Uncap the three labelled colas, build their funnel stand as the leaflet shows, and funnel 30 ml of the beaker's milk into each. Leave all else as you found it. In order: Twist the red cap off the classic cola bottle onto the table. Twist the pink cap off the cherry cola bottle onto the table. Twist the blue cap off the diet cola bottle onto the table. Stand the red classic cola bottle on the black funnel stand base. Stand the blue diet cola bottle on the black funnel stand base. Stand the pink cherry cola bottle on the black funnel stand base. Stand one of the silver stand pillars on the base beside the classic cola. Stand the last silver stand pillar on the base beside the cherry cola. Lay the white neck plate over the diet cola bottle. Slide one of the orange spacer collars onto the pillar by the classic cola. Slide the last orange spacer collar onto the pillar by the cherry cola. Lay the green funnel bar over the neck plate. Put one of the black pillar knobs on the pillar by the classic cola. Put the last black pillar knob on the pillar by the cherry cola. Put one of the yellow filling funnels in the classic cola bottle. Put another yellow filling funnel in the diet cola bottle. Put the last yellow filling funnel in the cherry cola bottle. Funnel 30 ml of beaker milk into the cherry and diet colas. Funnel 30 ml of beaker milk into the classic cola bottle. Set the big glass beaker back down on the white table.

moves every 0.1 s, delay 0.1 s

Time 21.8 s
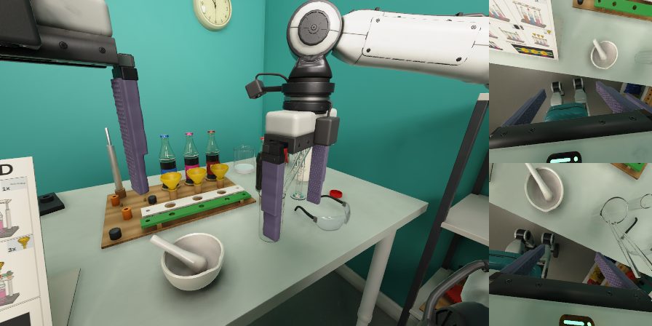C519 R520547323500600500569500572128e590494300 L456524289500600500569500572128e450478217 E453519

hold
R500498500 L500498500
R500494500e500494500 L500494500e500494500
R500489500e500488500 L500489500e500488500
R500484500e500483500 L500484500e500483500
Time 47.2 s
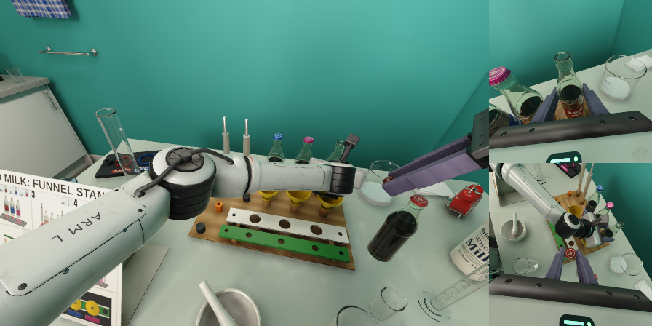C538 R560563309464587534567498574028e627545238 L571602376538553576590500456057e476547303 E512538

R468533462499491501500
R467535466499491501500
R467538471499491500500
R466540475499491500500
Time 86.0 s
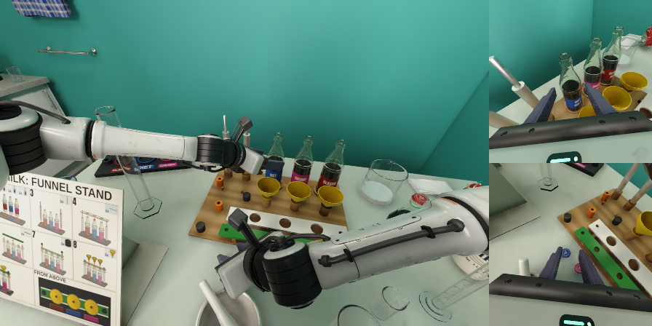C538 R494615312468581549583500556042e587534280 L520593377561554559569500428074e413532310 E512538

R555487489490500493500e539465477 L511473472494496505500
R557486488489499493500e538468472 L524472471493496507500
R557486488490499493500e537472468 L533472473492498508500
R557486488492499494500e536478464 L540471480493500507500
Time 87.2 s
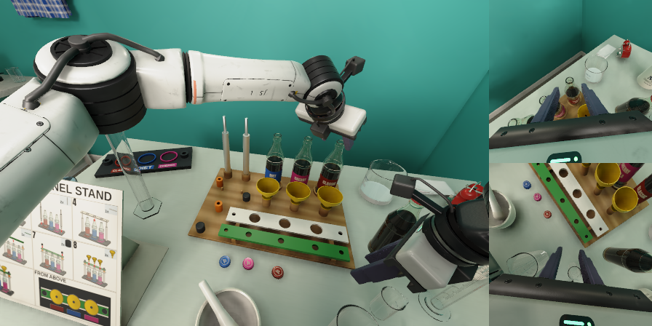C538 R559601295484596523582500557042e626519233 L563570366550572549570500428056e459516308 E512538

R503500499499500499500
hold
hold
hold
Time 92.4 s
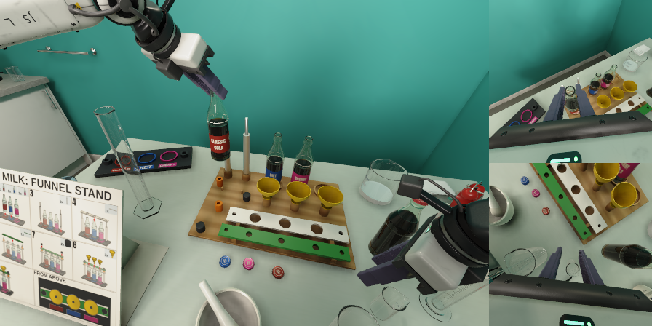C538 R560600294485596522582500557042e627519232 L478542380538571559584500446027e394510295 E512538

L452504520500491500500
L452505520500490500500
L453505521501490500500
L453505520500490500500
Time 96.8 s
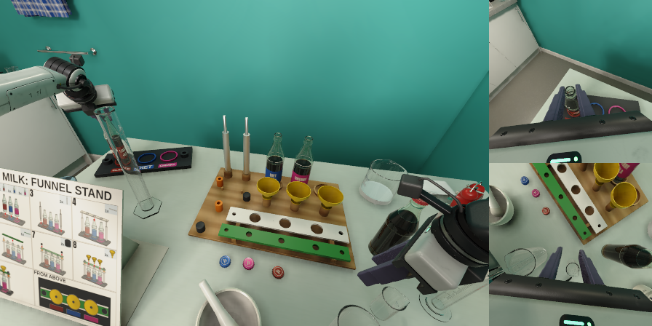C538 R560600294485596522582500557042e627519232 L376577419472571565591500540027e395527301 E512538

hold
L499500500500500500500
hold
hold
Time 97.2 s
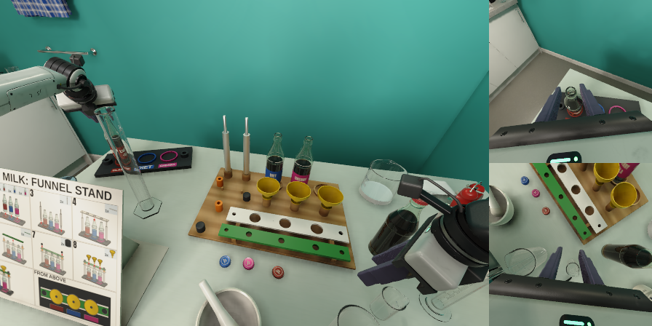C538 R560600294485596522582500557042e627519233 L376577419472571565591500540047e395527301 E512538

hold
hold
hold
hold
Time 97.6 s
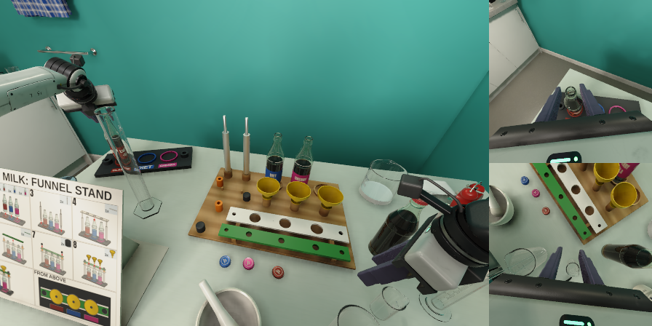C538 R560600294485596522582500557042e627519233 L376577419472571565591500540047e395528301 E512538

L500501500
hold
L500501500
hold
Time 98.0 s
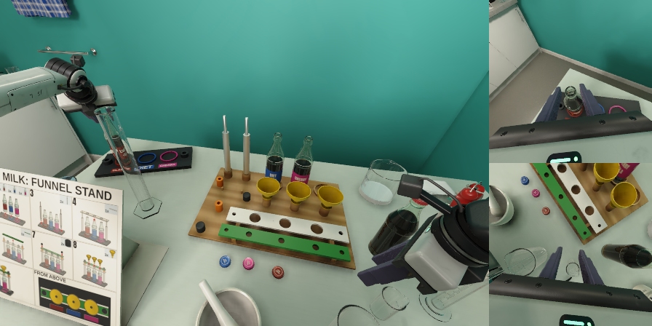C538 R560600294485596522582500557042e627519233 L376578419472571565591500540047e395528301 E512538

hold
L501497497
L503493493
L505486487
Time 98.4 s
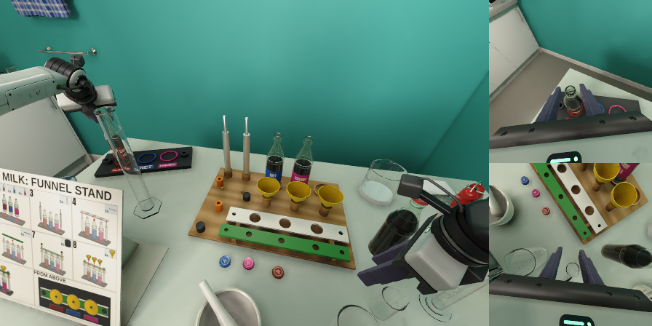C538 R560600294485596522582500557042e627519232 L377576418472571565591500540047e393527299 E512538

L509481483
L515478481497503499500e487485485
L524478481494506497510
L538479481490510496500
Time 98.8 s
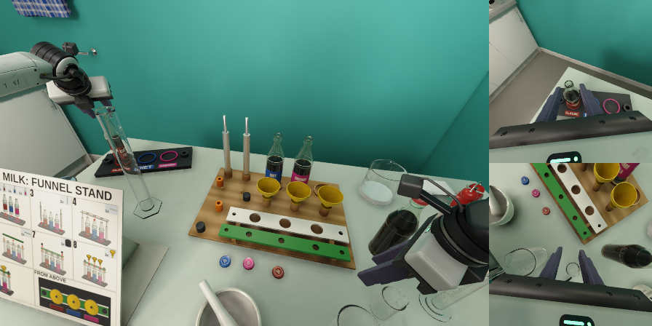C538 R560600294485596522582500557042e627519233 L383567410476574563593500536047e387521293 E512538

L551481481487513496500
L557483481487513497500
L558486482489512497500
L558488482493510498500
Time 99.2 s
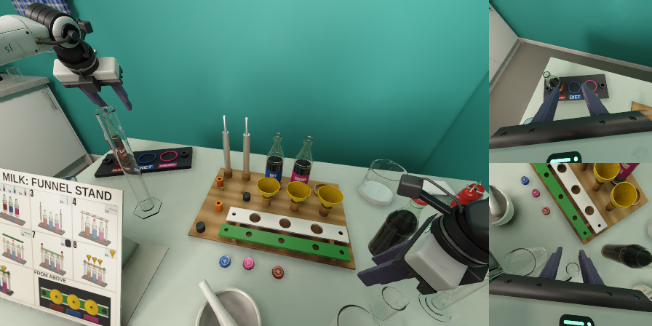C538 R560601294485596522582500557042e627519233 L407559401490585552598500518057e391515295 E512538

L558491482495507499500e512487504
L558493483498505500500
L558495485500504500500
L557498485501503500500
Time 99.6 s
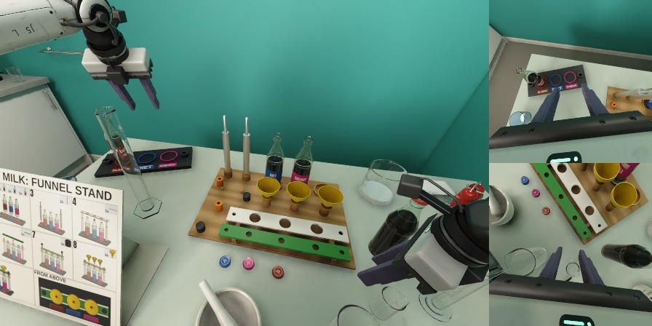C538 R560600294485596522582500557042e627519233 L432556393495587550600501509057e396511297 E512538

R500500500 L557500486503503500500
L558502487504502500500
L558504488505501500500e521491508
L558506488506501500500e524491508
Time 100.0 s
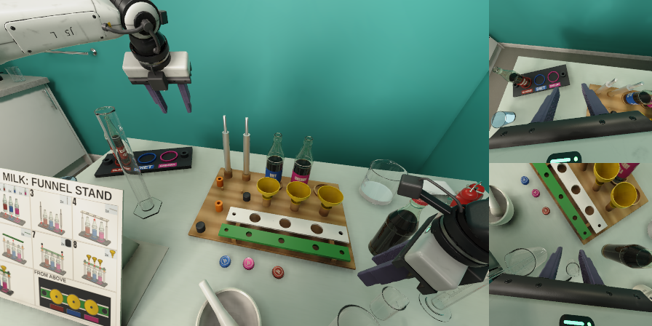C538 R560601294485596522582500557042e627519233 L458557387496583555600501507057e404507300 E512538

L557507489507502500500e527493509
L557509490507502500500
L557510491506502500500
L557511491506503500500
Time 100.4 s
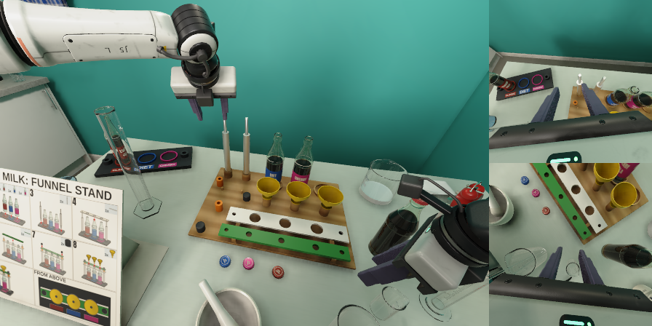C538 R560600294485596522582500557042e627519233 L483561382497577563600501504057e419505305 E512538

L557511492506504500500
L558513493505505500500
L558514494504506499500
L555515495503507499500
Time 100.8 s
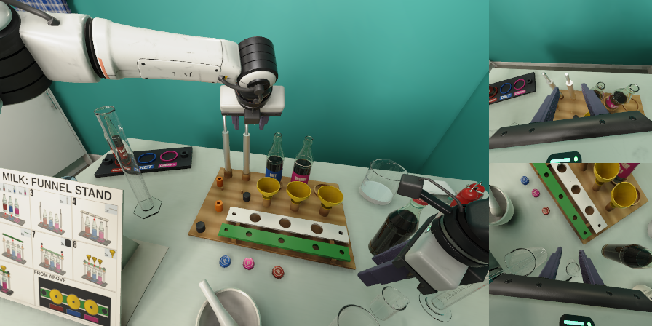C538 R560600294485596522582500557042e627519233 L509566378501572569600501498057e437507308 E512538

L548514497502507500500
L533510498502506500500
L518506499
L506502501500501499500
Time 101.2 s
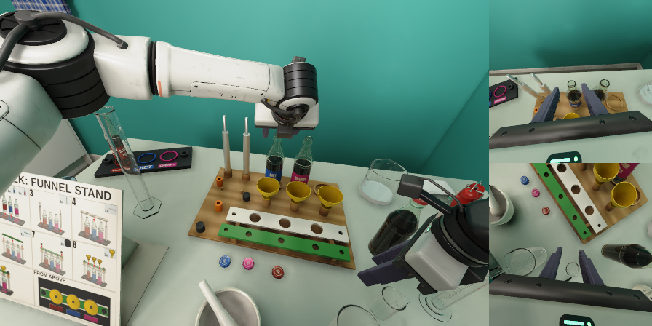C538 R560600294485596522582500557042e627519233 L524571377506570571600501490057e449511309 E512538

hold
hold
hold
hold
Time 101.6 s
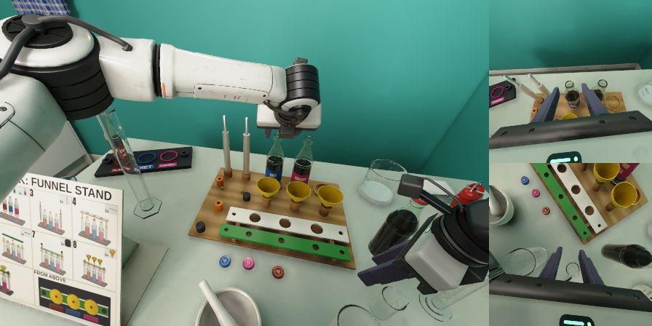C538 R560600294485596522582500557042e627519232 L525571377507571571599500490057e449511309 E512538

L500502502
L500505506
L500510511500501500500
L500513515
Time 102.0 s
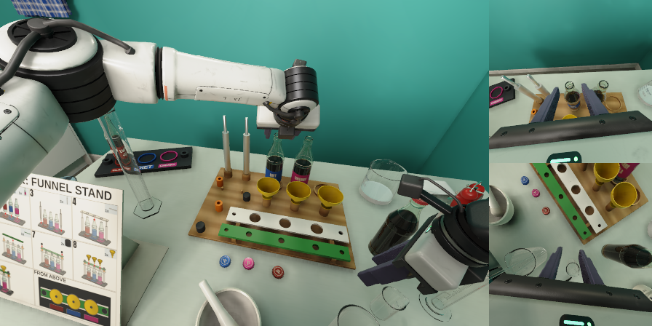C538 R560600294485596522582500557042e627519233 L525573380508571570599500489057e449513309 E512538

L501514515
L501513512
L501508508
L501504504
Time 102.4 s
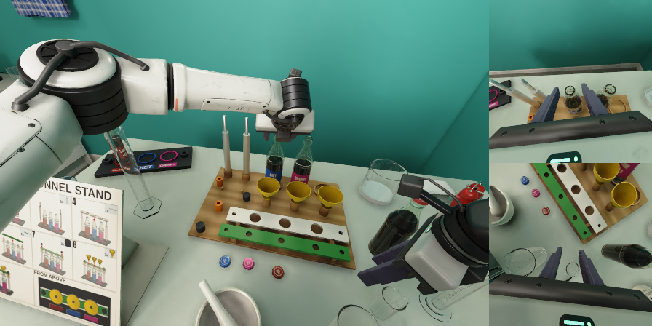C538 R560600294485596522582500557042e627519232 L525579385508571570599500489057e451517310 E512538

L500501502
hold
L500500500500500500460
hold
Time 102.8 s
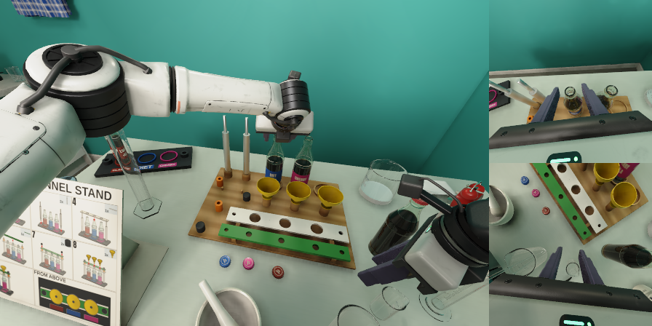C538 R560600294485596522582500557042e627519232 L525579386508571570599500489057e451518310 E512538

hold
hold
hold
hold
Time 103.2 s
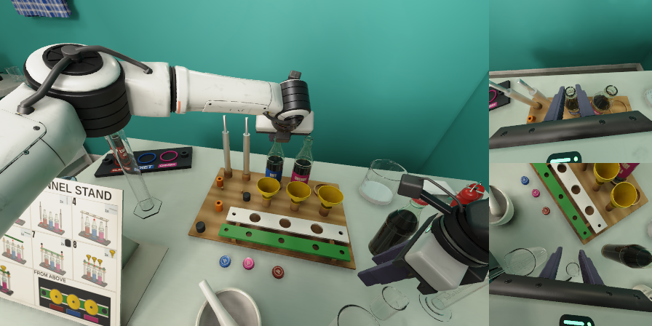C538 R560600294485596522582500557042e627519232 L525579386508571570599500489026e452518310 E512538

hold
hold
L500496500
L500490500
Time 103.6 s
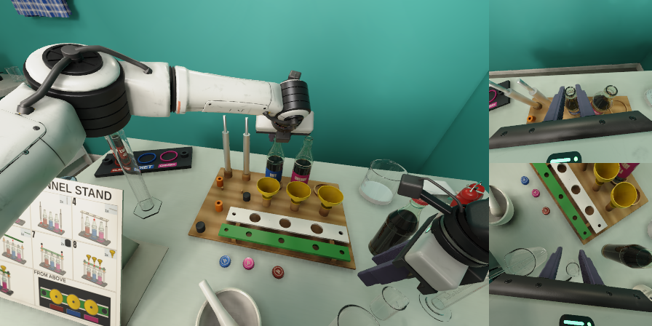C538 R560600294485596522582500557042e627519232 L525579385508571570599500489026e451518310 E512538

L500480501
L499475505
L492478518501498500500
L483485532501496500500
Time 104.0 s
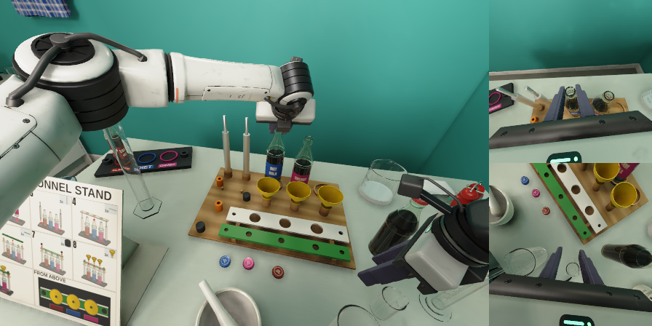C538 R560600294485596522582500557042e627519233 L524571389507571570599500490026e452515310 E512538

L475488538501496500500
L469489536501497500500
L464489533501497500500
L462490530
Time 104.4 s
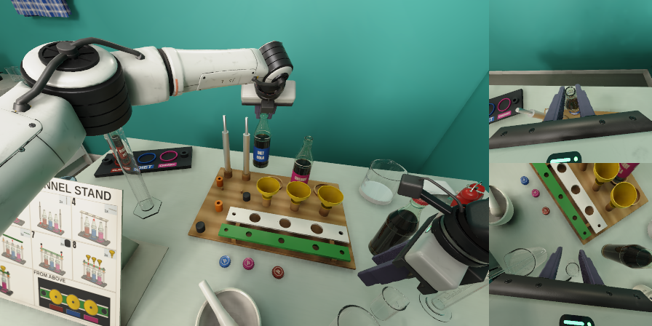C538 R560600294485596522582500557042e627519232 L511566405503571570600500495026e451517310 E512538

L460490527501498500500
L457491524500498500500
L456492521500498500500
L455493519501498500500
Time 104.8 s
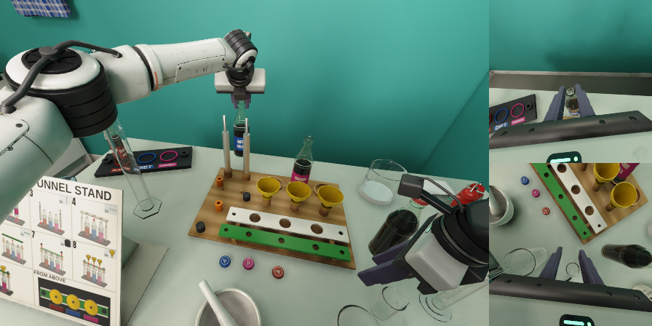C538 R560600294485596522582500557042e627519232 L492563417501571570600500498026e444519311 E512538

L454494516501498500500
L453494514
L453494512500499500500
L452496510500498500500
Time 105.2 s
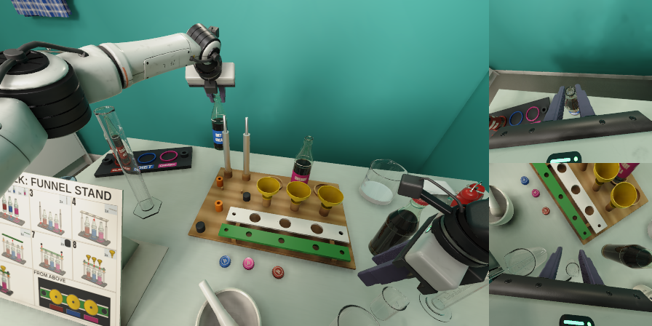C538 R560600294485596522582500557042e627519232 L472561424500571571600500500026e433519312 E512538

L452497508
L451498506
L451499504501499500500
L451500502
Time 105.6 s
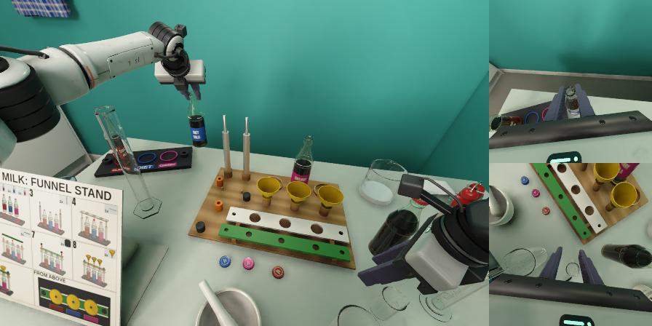C538 R560600294485596522582500557042e627519232 L450561427499571571600500502026e421521310 E512538

L452501501500499501500
L452502500
L451504498500499500500
L450506496500498500500
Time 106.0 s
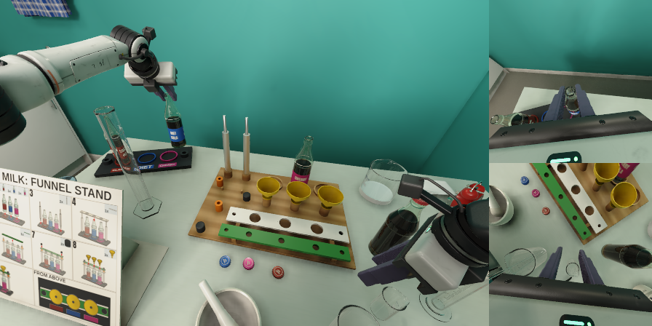C538 R560600294485596522582500557042e627519232 L428563428498571571600500503026e410523308 E512538

L452508494
L454509492500499500500
L456511490500499500500e476504489
L461511490500498500500e479504488
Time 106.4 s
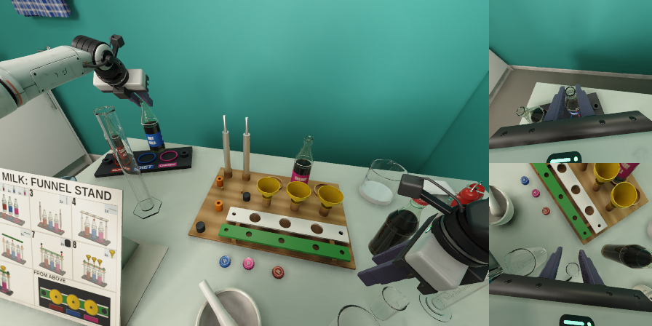C538 R560600294485596522582500557042e627519232 L407568425496571571600500505026e399526303 E512538

L473508492e485504490
L486505495e492502495
L495502497
hold
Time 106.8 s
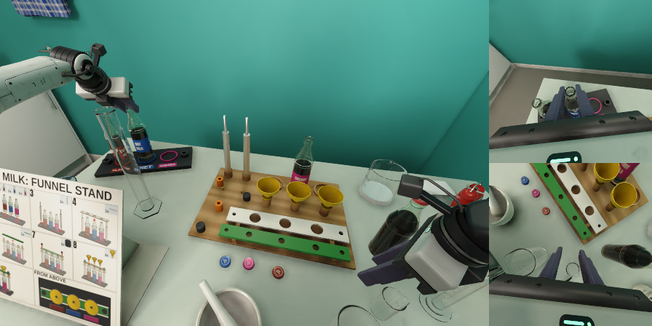C538 R560601294485596522582500557042e627519232 L399572423496571570600500506026e395527300 E512538

hold
hold
hold
hold
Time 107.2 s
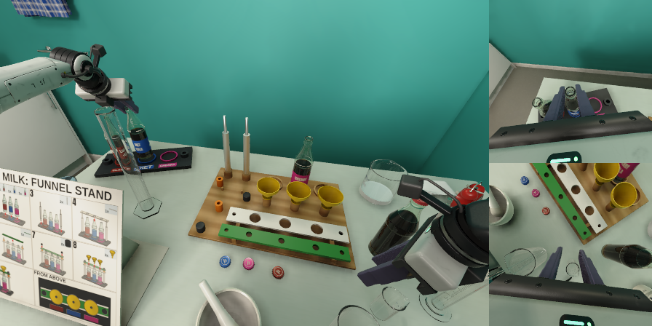C538 R560601294485596522582500557042e627519232 L399572423495571570600500506026e395527300 E512538

hold
L500497500501500500500
hold
hold
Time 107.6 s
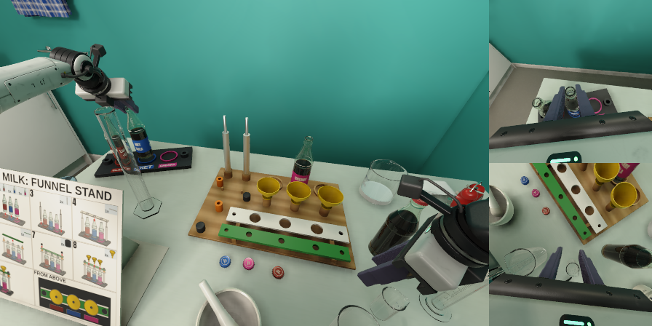C538 R560601294485596522582500557042e627519232 L399571423495571571600500506026e395527300 E512538

hold
L500500499
L500503500
L500507500
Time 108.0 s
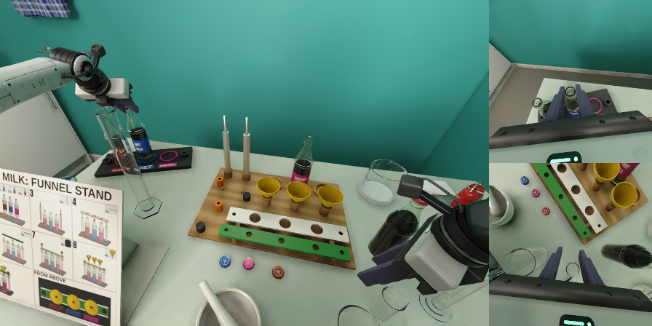C538 R560601294485596522582500557042e627519232 L399572423495571571600500506026e395527300 E512538

L501508500
L501507500
L500506500
L500505499
